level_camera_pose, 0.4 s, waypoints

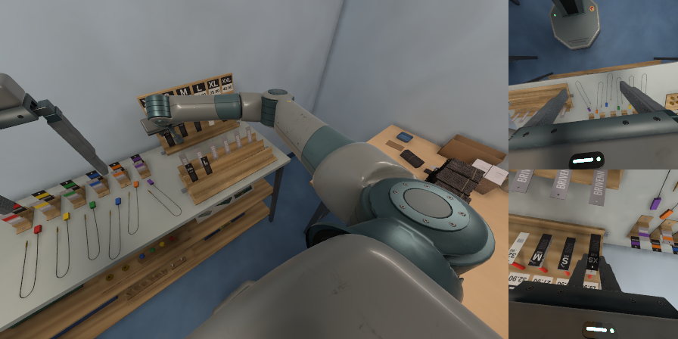R -373 440 595, -41 71 57, -81 0 -59, 27. L -353 247 179, 0 100 0, -80 0 -60, 128. Base. Camera 619, 0 75 66, 100 0 0
R407610399459571557419500441027 L412562295500600500420500440128 B500500500

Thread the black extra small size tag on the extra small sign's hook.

R405610401459571557419500441024
